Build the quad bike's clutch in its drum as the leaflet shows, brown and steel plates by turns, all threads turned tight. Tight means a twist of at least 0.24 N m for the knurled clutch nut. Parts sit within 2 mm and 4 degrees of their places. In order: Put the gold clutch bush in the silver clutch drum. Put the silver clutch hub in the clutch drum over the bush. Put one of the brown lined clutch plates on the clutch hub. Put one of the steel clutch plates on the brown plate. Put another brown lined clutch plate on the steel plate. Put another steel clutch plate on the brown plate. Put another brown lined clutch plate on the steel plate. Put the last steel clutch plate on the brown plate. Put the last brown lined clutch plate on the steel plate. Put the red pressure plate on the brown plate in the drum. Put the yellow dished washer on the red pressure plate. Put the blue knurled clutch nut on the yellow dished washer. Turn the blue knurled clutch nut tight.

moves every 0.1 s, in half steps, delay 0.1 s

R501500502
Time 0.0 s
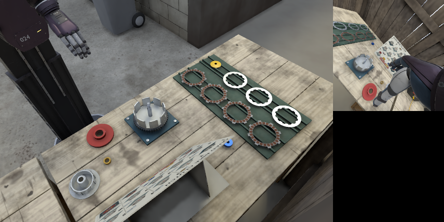C551 R421607404500600500577500436081t513490603i518589604m503590605r489590602l476588586e349539385

hold
Ri501500500r500491501l500498501
Rm501500500r500464495l502480506
Ri502500500m502500500r502446473l505455497
Rr502456456l506448473
Rl503468461
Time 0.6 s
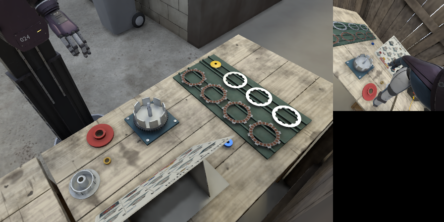C551 R421607404500600500577500436081t513490603i519589604m504590605r489553596l478566591e349539385

Rr501497481l502489470
Rl500500486
Rt500501500i500499500m500499500r500501496l501500495
R502494499500494500500t500512501i500485501m500488500
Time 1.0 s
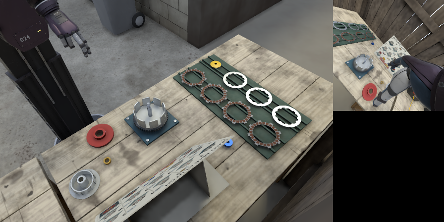C551 R421607404500600500577500436081t513489603i520589604m505590605r492533559l482532553e349539385

R503484490500482500500
R507486470500472500500t500514501i500487500m500488500r500500499
R510500444500466500500t500511500i500496500m500488500
R515522423500464500500t500506500i500495500m500495500
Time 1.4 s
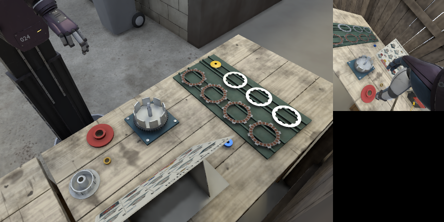C551 R422605401500600500583500444062t513502604i520574605m505578605r492534556l482533550e346541381

R520542411500464500500t500505500i500496500m500495500
R521558410500468500500t500506500i500497500r500500499e484564442
R519566415499472498500t501517498i500493500m500492499r500500498l500500498
R517572422497476499500t500507500i500496500m500496500r500500499l500500499
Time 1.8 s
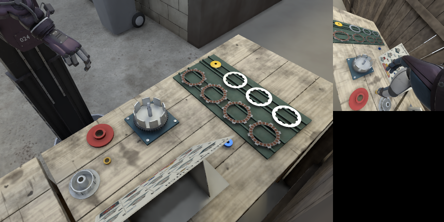C551 R425612384500600501594501466047t513510605i520569605m505570605r492534556l482533550e342552368

R514578425497476499500t500496500i500501500m500501500l500501500
R514584431500478500500m500503500r500500501l500500501
R514588436500478500500i500503500m500502500e507566472
R512592443499480498500
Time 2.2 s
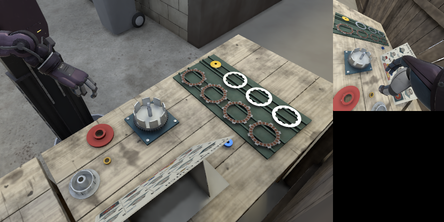C551 R429627369500600500598500482042t513513604i520568605m505568605r492534555l482533550e342566360

R510594450497482499500
R508598457497482499500
R510600461499482498500
R508604468500482500500
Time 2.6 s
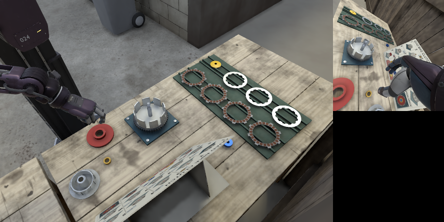C551 R431646358500600500600500495046t513510604i520569605m505569605r492534556l482533550e345580356

R505606473500484500500e523582498
R504608482497484499500
R504610486497484499500
R502598493499486498500
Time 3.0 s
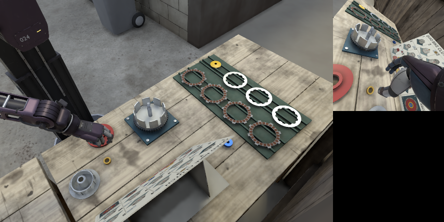C551 R432668351500600500600500507046t513510604i520569605m505569605r492534556l482533550e349597355

R501578496500490500500
R500550500499494498500
R499522503497496499500
hold
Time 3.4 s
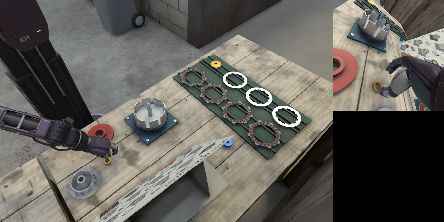C551 R432684350500600501599500514046t513510604i520569605m505569605r492534556l482533550e351612358

hold
hold
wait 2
R502498506
R502496506
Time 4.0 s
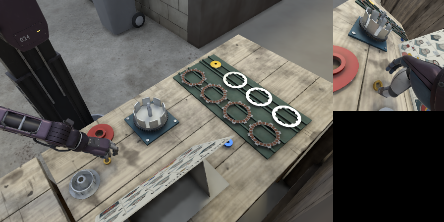C551 R432685350500600500599500515046t513510604i520569605m505569605r492534556l482533550e351612358

hold
hold
hold
R497520499
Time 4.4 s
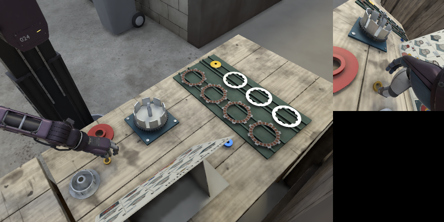C551 R433684350500600500599500515046t513510604i520569605m505569605r492534556l482533550e351612358

R496538495
R497542497
R500528500
R501514502
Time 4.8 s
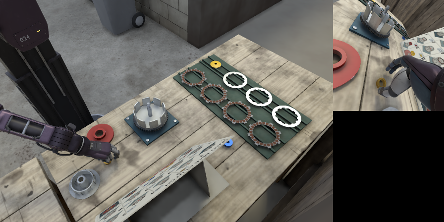C551 R432691349500600500599500515046t513510604i520569605m505569605r492534556l482533550e352617359

hold
R499500503
hold
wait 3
R501502502
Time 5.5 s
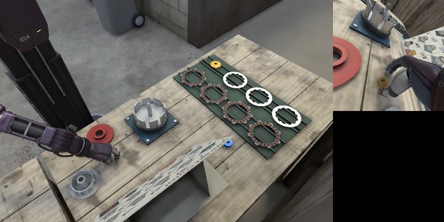C551 R432692349500600500599500515046t513510604i520569605m505569605r492534556l482533550e352618360

R501508502
R501512502
R501510502500500500500
R499510503
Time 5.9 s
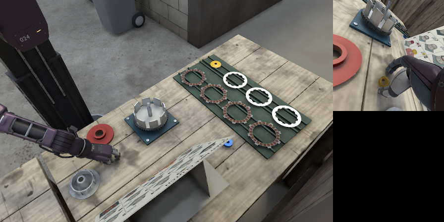C551 R432694349500600500599500515046t513510604i520569605m505569605r492534556l482533550e353620361

R499512503
R499512503
R499498503
hold
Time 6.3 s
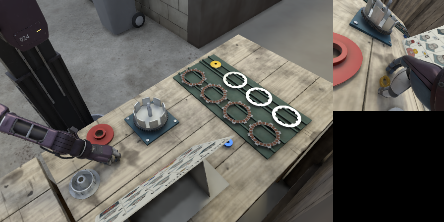C551 R432695349501600500599499515045t513510604i520568605m505568605r492534556l482533550e354621361

hold
hold
hold
hold
Rt500506500i500495500m500495500
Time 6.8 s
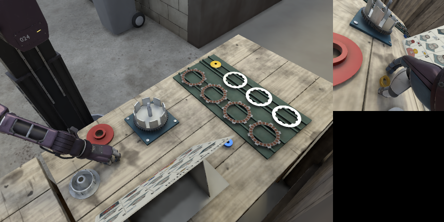C551 R432695349500600500599500515046t513510604i520569605m505568605r492534556l482533550e353621361

R499496503
Ri500495500m500495500
Rt500504500i500495500m500495500
R501498504t500504500i500495500m500495500
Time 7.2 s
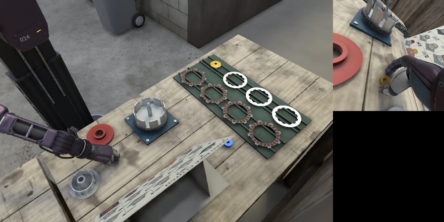C551 R432695349500600500599500515035t513515604i520563605m505563605r492534556l482533550e353621361

Ri500495500m500495500
Rt500504500i500495500m500495500
Rt500504500i500495500m500495500
Rt500504500i500495500m500495500
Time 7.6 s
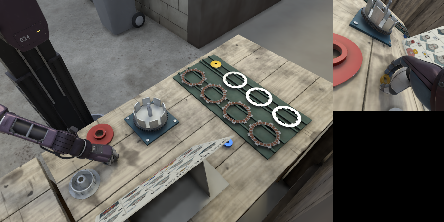C551 R432695349500600500599500515025t513519604i520557605m505557605r492534556l482533550e353621361

Rt499500500i500495500m500499500
Ri500494500
Rt500503499i500499499m500498499
Rt501512497i499497498m500495498r500500499l500500499
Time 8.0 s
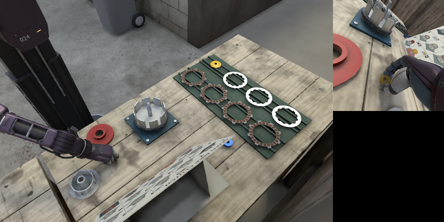C551 R432695349500600500599500515022t512519605i520552606m505556605r492534556l482533550e353621361

Rt502517496i499496498m500493498r500500497l501500498
Rt502514497i499495499
Ri499494499l501500498
Ri499493498m500492497r500500498l501500498
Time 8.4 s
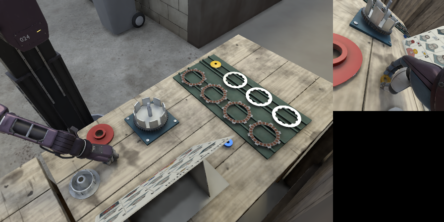C551 R432695349500600500599500515019t513522604i520553605m505555606r492533553l483533548e353621361

Rt500513497r500500498
Rr500500498l500500498
Rt500514496r500500498l500500498
Rt501515496m499492497r500500498
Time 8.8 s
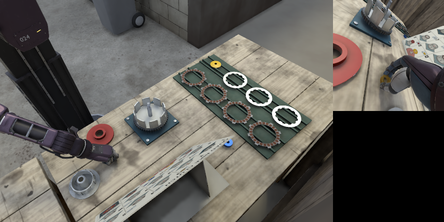C551 R432695349500600500599500515019t513522605i520552605m506555605r492533551l483533546e353621361

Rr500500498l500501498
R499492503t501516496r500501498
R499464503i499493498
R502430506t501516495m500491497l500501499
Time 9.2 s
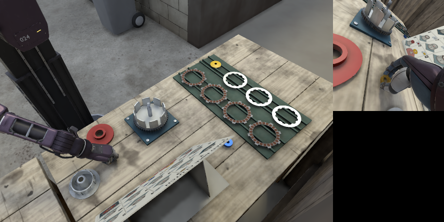C551 R432694349500600500599500515019t513522604i520552605m505555605r492534549l482534544e353620361

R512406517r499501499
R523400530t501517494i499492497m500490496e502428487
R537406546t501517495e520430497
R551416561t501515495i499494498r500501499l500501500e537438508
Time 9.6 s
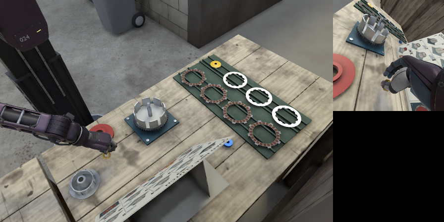C551 R435676352500600500599500515003t514532602i519547603m505549603r491535548l482534543e351609357

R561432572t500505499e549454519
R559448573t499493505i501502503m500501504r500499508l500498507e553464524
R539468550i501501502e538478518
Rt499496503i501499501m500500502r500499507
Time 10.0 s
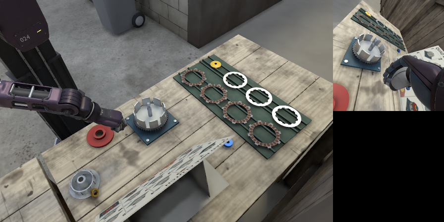C551 R447664365500600500599500515000t513534603i520547605m505546604r492534551l482533546e360599360

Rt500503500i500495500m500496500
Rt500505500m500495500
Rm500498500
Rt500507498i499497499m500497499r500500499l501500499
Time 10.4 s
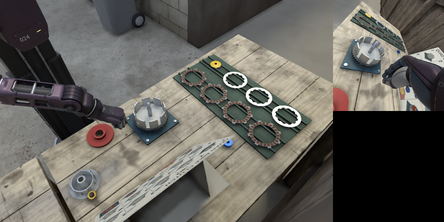C551 R447663366500600500599500515000t513534605i520543606m505543605r492534555l482533550e362597361

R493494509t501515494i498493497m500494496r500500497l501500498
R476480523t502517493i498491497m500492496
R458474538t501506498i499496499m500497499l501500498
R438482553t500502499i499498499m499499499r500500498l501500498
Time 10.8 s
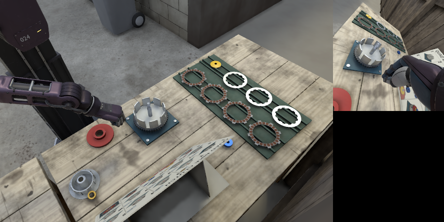C551 R445661369500600500599500515000t513538604i520542606m506542605r492534553l482533548e360596360

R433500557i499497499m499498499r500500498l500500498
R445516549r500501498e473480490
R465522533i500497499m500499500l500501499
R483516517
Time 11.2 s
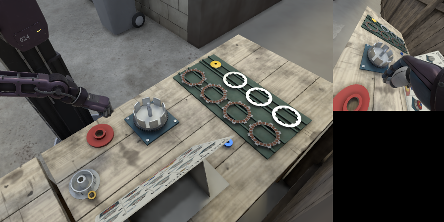C551 R433662378501600499599500515000t513536604i520542606m505542605r492534551l482533546e353589357

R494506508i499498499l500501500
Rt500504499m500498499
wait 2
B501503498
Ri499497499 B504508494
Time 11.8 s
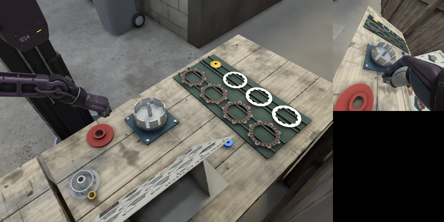C551 R432663379500600500599500515000t513536604i520542605m505542605r492535550l482534546e352589357

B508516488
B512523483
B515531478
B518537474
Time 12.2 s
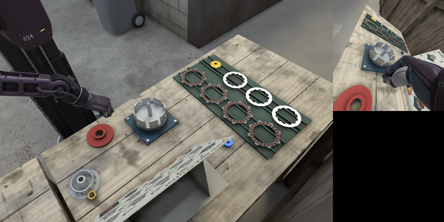C551 R435663379500600500599500512000t513536604i520542605m505542605r492535550l482534546e355589359

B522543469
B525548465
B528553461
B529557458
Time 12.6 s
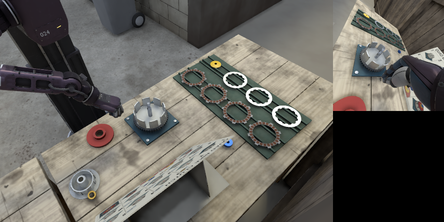C551 R444663378500600500600500503000t513536604i520542605m505542605r492535550l482534546e363589365

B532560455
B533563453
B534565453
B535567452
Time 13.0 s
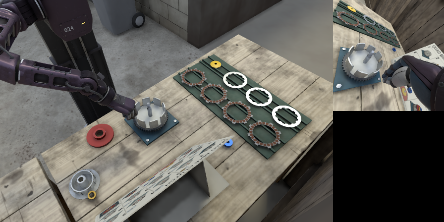C551 R458663375500600500600500491000t513536604i520542605m505542605r492535550l482534546e375589373

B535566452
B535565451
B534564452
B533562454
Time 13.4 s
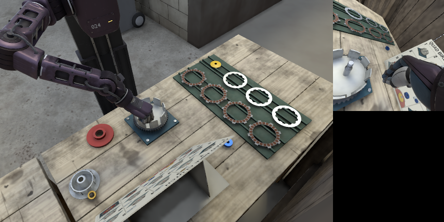C551 R472663370500600500597500477000t513536604i520542605m505542605r492535550l482534546e390589379

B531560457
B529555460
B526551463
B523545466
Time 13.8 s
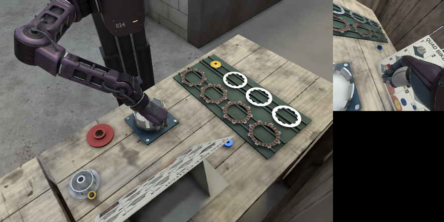C551 R485663363500600500594500465000t513536604i520542605m505542605r492535550l482534546e404589383

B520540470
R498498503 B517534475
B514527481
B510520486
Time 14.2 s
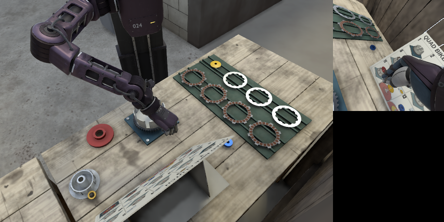C551 R492663358500600500590500457000t513536604i520542605m505542605r492535550l482534546e414589385

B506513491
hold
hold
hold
